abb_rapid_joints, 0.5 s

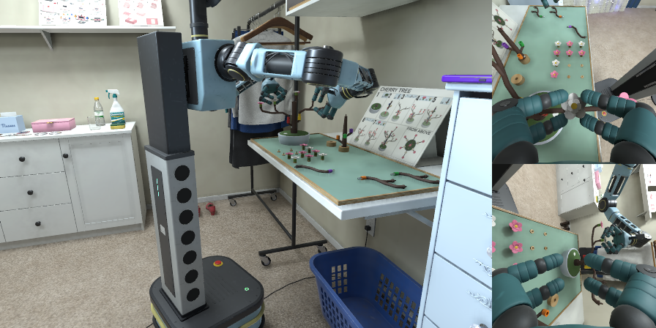R joints 53 83 -62 100 150 -77 -77, 401 -246 1031, -11 90 -42, 23 44 87, 24, tips 19 -20 109, 19 20 109, -19 21 109, -19 -21 109. L joints 47 23 -33 96 90 -101 35, 440 27 1026, -26 -66 -71, -93 37 0, 14, tips 19 15 109, 19 -14 109, -19 -16 109, -19 15 109. Torso joints 709. Base. Camera -526 -1061 1168, 56 78 -29, 80 -59 -3
T_ROB_R: MoveAbsJ [53.1,82.6,-62.4,100.4,149.9,-77.3,-76.9], vmax, fine, tool0;
T_ROB_R: g_MoveTo 23.8;
T_ROB_R: Set_thumb [18.6,-20.2,109.4];
T_ROB_R: Set_index [18.6,19.8,108.7];
T_ROB_R: Set_middle [-18.6,20.5,109.2];
T_ROB_R: Set_ring [-18.6,-20.6,108.7];
T_ROB_L: MoveAbsJ [46.9,22.8,-33.1,95.9,90.2,-100.7,34.7], vmax, fine, tool0;
T_ROB_L: g_MoveTo 13.5;
T_ROB_L: Set_thumb [18.6,15.3,108.7];
T_ROB_L: Set_index [18.6,-14.4,108.7];
T_ROB_L: Set_middle [-18.6,-15.7,109.0];
T_ROB_L: Set_ring [-18.6,15.5,109.2];
Set_torso [709.3];
Set_base [0.0,0.0,0.0];

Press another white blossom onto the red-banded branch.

T_ROB_R: MoveAbsJ [53.2,82.1,-62.4,100.0,149.6,-77.4,-76.6], vmax, fine, tool0;
T_ROB_R: g_MoveTo 24.4;
T_ROB_R: Set_thumb [18.6,-20.1,109.5];
T_ROB_R: Set_index [18.6,19.9,108.6];
T_ROB_R: Set_middle [-18.6,20.4,109.3];
T_ROB_R: Set_ring [-18.6,-20.4,108.6];
T_ROB_L: MoveAbsJ [45.7,23.8,-33.2,94.1,90.0,-100.6,31.9], vmax, fine, tool0;
T_ROB_L: g_MoveTo 15.5;
T_ROB_L: Set_thumb [18.6,15.1,109.0];
T_ROB_L: Set_index [18.6,-15.7,108.8];
T_ROB_L: Set_middle [-18.6,-15.7,108.9];
Set_base [0.0,-0.1,0.0];
